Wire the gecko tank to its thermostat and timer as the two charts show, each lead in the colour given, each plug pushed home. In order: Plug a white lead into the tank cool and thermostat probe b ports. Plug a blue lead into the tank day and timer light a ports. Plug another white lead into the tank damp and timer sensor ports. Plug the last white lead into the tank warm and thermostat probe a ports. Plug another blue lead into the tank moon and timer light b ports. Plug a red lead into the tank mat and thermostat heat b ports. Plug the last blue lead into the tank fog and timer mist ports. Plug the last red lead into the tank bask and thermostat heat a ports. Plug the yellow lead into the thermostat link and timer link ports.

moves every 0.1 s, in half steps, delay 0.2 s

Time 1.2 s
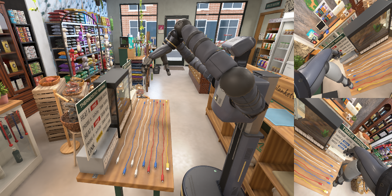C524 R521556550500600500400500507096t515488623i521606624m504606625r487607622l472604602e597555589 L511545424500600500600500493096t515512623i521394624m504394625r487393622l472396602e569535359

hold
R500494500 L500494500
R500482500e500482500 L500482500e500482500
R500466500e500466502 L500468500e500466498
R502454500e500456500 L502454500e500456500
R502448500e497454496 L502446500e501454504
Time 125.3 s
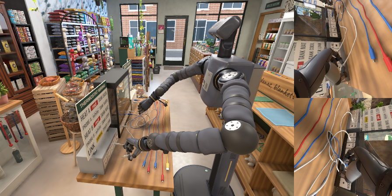C524 R486644499443577530454500411001t518536606i519558608m506545562r490543556l478542551e563595575 L474644390438577485524501403001t518465607i518442608m507455562r490457556l478458551e563566334

R488496481500490500500t501509495i502492495 L489496495498508498500m500501500
R490496481500490500500m500500501r499500500 L492498497500510498500m500500501e496502502
R485496476500486500500 L490496503500516500500e508528499
R478492466500482500500 L482490504500522502500
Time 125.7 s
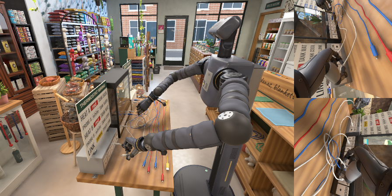C524 R483643495441577525461500408001t519535606i519558608m506546561r490544555l478542550e560593573 L472643390437577488518500402001t518465607i518442608m507455562r490456555l478458550e560561335

R475490461500478500500 L480490502500522500500l501500501
R471492459500478500500 L476490505502524500500t501490495
R467490459498478500500e459464476 L474490505500524500500
R470488463498478500500 L474490505500522502500
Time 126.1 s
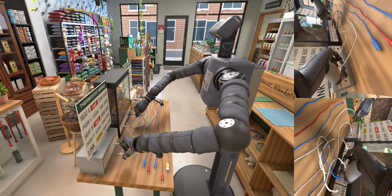C524 R479641487438577517474500403001t519535606i519558608m506545563r489543555l478542550e555590570 L468641391436577498504500400001t518465607i518442608m507455562r490456555l478458550e560567335

R479490474500484500500t500511494i501490494 L482492504500516502500
R488496483500492500500t500509495i501492495 L490496503500508500500
L496496500500504500500
R500498498500498500500
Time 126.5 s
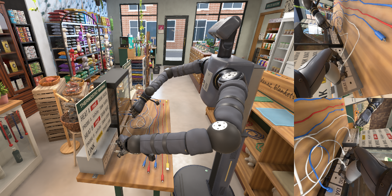C524 R472640480436577508487500401001t518535606i518558608m506545563r489543555l478542550e546583565 L463640392436576507489501401001t518465607i518442608m507455562r490456555l478458551e556571338

L500500500
hold
hold
R498508500500498498500 L498508500500500496500
R496516502500498496500 L496516500499502494500
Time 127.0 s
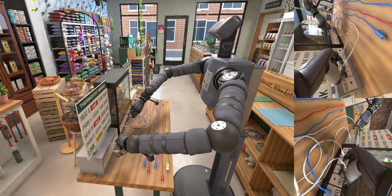C524 R472639479436577508488500401001t518535606i519558608m506545563r489543555l478542550e546582564 L463639392436576508488501401001t518465607i518442608m507455562r490456555l478458551e556571338

R490522503499498494500 L490522501497502492500
R488528501499496492500 L486528502497502490500
R486526502499496494500 L484528504499502492500
R486524502500498496500 L486524502499502494500
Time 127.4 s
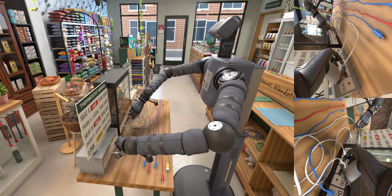C524 R472643480439579507490500401001t518535606i519558608m506545563r489543555l478542550e545581563 L462643392439579508488500401001t518465607i518442608m507455562r490456555l478458551e553573340

R486516502 L486516502498502496500
R488508501500500498500 L488508501
hold
hold
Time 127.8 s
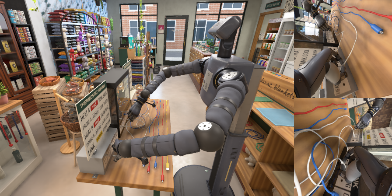C524 R468648480441581505492500400001t518535606i519558608m506545563r489543555l478542550e542579560 L458648393443582508486500401001t518465607i518442608m507455562r490456555l478458551e548576345

L500500500
hold
hold
R498502500
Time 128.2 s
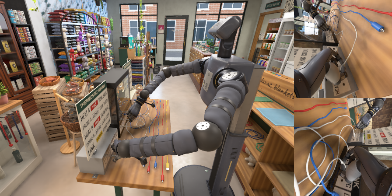C524 R468648480442581505492500400001t518535606i519558608m506545563r489543555l478542550e542579559 L458649393443582508486500401001t518465607i518442608m507455562r490456555l478458551e548576346

R496502500 L496498500
R494500501 L492498501
R492500501 L490500501
R494500501
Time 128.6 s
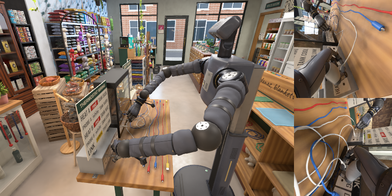C524 R467649480442581505491500400001t518535606i519558608m506545563r489543555l478542550e542579559 L457649393443582508486500401001t518465607i518442608m507455562r490456555l478458551e547576346

Lt500489494i502511493r500501500
Lt501487493i503513492
Lt501488493i503512493
Lt501487493i503513492
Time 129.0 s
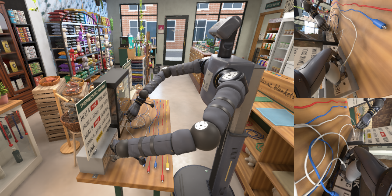C524 R466649480442581505492500400001t518535606i519558608m506545563r489543555l478542550e541579558 L456649393443582508486500401001t518465607i518442608m507455562r490457556l478458551e547577347

Lt501488493i502512492
Li498510493
R494500503500500502500 L492500503500500502500t502485491i502514491
R488502501501500506500 L486500502501500506500
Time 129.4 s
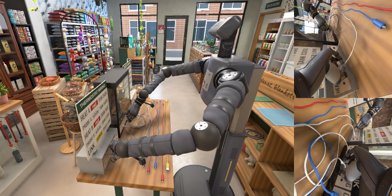C524 R466649480442581505492500400001t518535606i519558608m506545563r489543555l478542550e541579558 L456649393443582508486500401001t517465607i518443608m507455562r490457556l478458551e547577347

R486502502501500510500t500510494i502490494 L486500502503500512500t501484491
R488502503499500510500t500513493i502488493 L488500501504500514500t501482490i502515490
R490502503499500508500t500515491i503486491 Lt502480488i503517488
R492500503500500504500t500517490i503484490 Lt502478486i503519487
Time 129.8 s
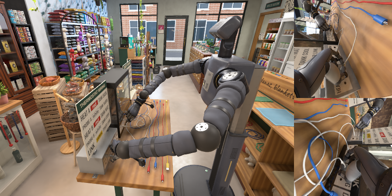C524 R465649480437578505492500400001t519535606i519558607m506545563r489543555l478542550e542581559 L455649393438578509485500401001t518465607i520443608m507455562r490457556l478458551e548579347

Rt501519488i504482489 Lt502477485i504520486
Rt501521486i504481487
R494502503t501517490i503484490 Lt501481488i503516489
R496500502t500507497i501493497 L496500500t500492496i501507496e500490498
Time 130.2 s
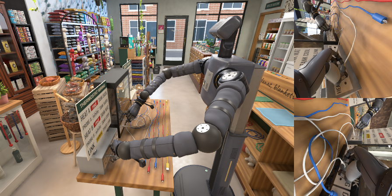C524 R464649480436576505492500400001t519535606i519558608m506545563r489543555l478542550e542582559 L455648393437577509485500401001t519465607i519443608m507455562r490457556l478458551e548579346

R500500500t500499500i500501500 L500500500t500501500i500499500
Rt500498500i500502500 Lt500502500i499498500
Rt500496500i500504500 L500500500t500504500i500497500
R504502500500502502500t500497500 L502502502500498502500t500504500i500497500
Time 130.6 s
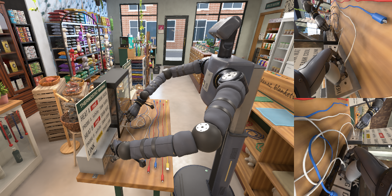C524 R464649480436576505492500400002t519535606i519559608m506545563r489543555l478542550e543583559 L455648393437577509486500401002t519466607i519442608m507455562r490457556l478458551e548578346

R508502499500504504500t500499500 L504504502500496504500t500502500i500497500m500500501r500500501
R506502499500504504500t499500500m500499505r500499502l500499501 L506502499500496504500m500501505r500501502l500501501
R502502500500504502500t499500500i499501500m500498507r500498506l500499504 L504502498500496504500t499499500m500501506r500502506l501502505
Rm500498507r500499504l501498507 Lm500500506r500501504l500502504
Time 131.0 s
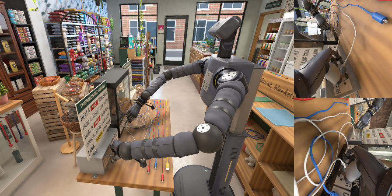C524 R465649480434575507490500401006t519532606i519562608m506545563r489543555l478542550e544585560 L455649393435576508487500401007t518469607i518439608m507455563r490457556l478458551e549578345

R502500500m500500506r500499507 Lm500500506r500503505l501502506
Rm500500502l501500502 Lm500501505r500502504l500501504
Rm500500502r501499505l500500502 Lm500501504l501500504
Rt499503500i500497500m500500503l501499502 Lt500497499i500503500r500499503
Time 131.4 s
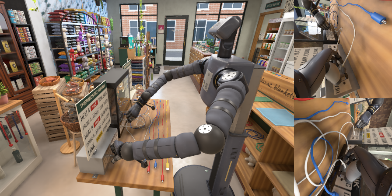C524 R465649480434575508489500401006t518532606i518563608m506543571r490541562l478540557e545587560 L455649393434575507489500401006t518468607i518438608m507456571r490460562l479461557e550578345

Rt500505500i501495500 Lt500495499i500505500r500499502
Rr500500501
Ri501495500l500500501 Lt500497500i501505500
Rt500500498i500497498 Lt500495497i501506496m499500499r500500499l500500499
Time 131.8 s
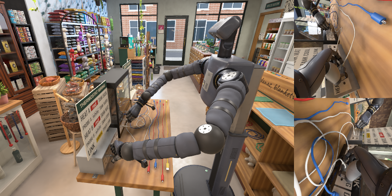C524 R466649480434575507489500401001t518535606i518560608m506543574r491540566l479539559e545587560 L455649393434575507489500401002t518466606i518441608m507456574r490460566l479461559e550578345

Rt501509494i502490493m500500497r500500497l500500498 Lt502487492i503513491m500500497r500500497l500500497
Rt502517489i503483488 Lt503480486i504519485
Rt503520487i504482487m500500497 Li504518487m500500497r500500497
Ri504480487m500500497r500500497l501501497 Lt502483490i504517489m500500497r500500497l501499498
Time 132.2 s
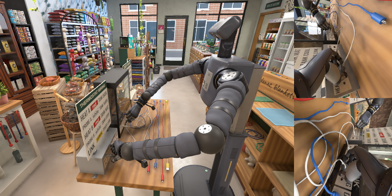C524 R465649480434575507489500401001t518535606i519558607m506543573r490540565l479539559e545587560 L455649393434575507489500401000t517465606i518442608m506456572r490460564l479460558e550578345

Rt502518490i503483489m500500497 Lt501487493i502514492m500500497l501499498
Rt501513493i502487493m500500497r500500497 Lt501491495i502510494m500500497r500500497l501499498
R498500500t501509495i502490495m500500497r500500497l500500498 L498498500m500500497r500500497l500500498
R494498503m500500497l500500498 L496498502t501490495i500511494m500500497l500500498
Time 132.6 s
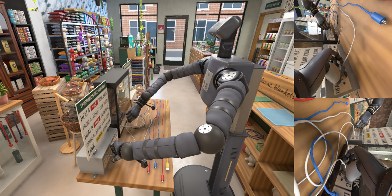C524 R466649480434575507489500401000t518535606i519558608m506543569r491540561l479540555e545587560 L455649393434575507489500401000t518464606i521443608m507456568r490460560l479460555e550578345

R492498503m500500497r500500497l500500498 L492498503t501491495i500510494m500500497r500499497l500500498
R488500503t501512494i501488493m500500497l500501498 L490498501t501489494i500512493m500500497l500500498
R486502504t501514492i502486491r499501498 L488500501t501487493i501514492m500499498l500499498
Rt501516491i503485490m500501498 Lt502484491i504515490r499499499
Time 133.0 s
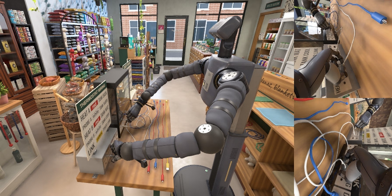C524 R465649480434575507489500401000t518535606i518558608m506543565r491540558l479540553e545586559 L455649393434575508489500401000t518465606i518443608m507456564r491459557l479459552e549579345

Rt501518489i504483488l500501499 Lt502482490i504517488r499498499l500499499
Rt501520488i503481487m500501499r500501499 Lt502480489i504519487
Rt501521487i503480486m500501499 Lt502480488i505520486
Rr500502499 Lr500499500
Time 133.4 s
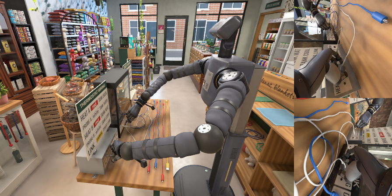C524 R465649480434575507489500401001t519535606i519558608m506544563r490541557l478541552e544586559 L455649393434575508488500401001t519464605i518443608m507455563r490458556l478458551e549579346

hold
hold
R489500505 L488498497
R487500506 L486498498
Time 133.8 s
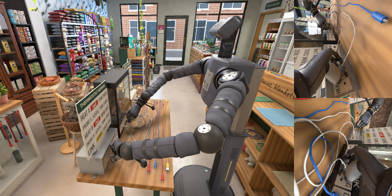C524 R465649480434575507489500401001t519535606i519558608m506545563r490543556l478542551e544586559 L455649394434575508488500401000t519464606i518442608m507455563r490457556l478458551e549579346

R481502508 L482500498
R475502509 L476500499
R471502509500502502500 L472500499500498502500
R469504512500502504500 L470500499500498504500
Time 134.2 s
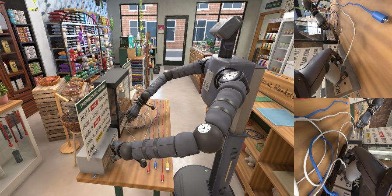C524 R465649480434575507489500401001t519535606i519558608m506545563r490543556l478542551e544586559 L454649394435575508488500401000t519464606i518442608m507455563r490457556l478458551e548579346

R475506509501500508500 L474500499501498508500
R477504509501502512500 L478498498501498512500t500483491i505520485
L478496498
hold
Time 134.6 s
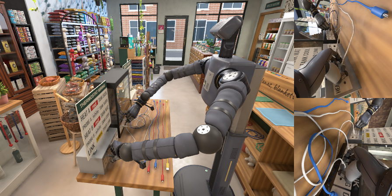C524 R463649480431572507489499401001t519535606i519558608m506545563r490543556l478542551e544587558 L453649393432573508488500401000t520462604i518443608m507455563r490457556l478458551e548581347

hold
hold
L490498499500498500500t499488495i503515491
L498500500t500497499i501505498
L500500502500500498500t500501500i500499500
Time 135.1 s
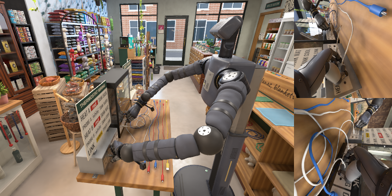C524 R463649480430571507489499401001t520535606i519557607m506545563r490543556l478542551e545589558 L453649394430571509488500401000t520462603i519443607m507455563r490457556l478458551e549581346

Lt501503501i500498500
L500502500499498494500t500502499i499497499
L504502500499498492500
L502500500499500492500t500501499
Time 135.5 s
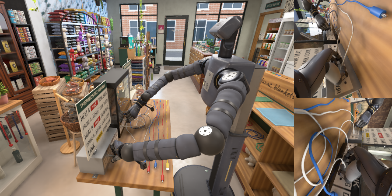C524 R463649480430571507489499401001t520535605i519557607m506545563r490543556l478542551e546589559 L454649393431571508488500401001t520465605i519441608m507455563r490457556l478458551e550581346

L500502500499500494500i500499500m500500501
L498504500t499501501i500499500m500501505r500501502l500501501
Lt498501502m500500506r500502506l501502505
Lt498501502m500500506r500502504l500502504
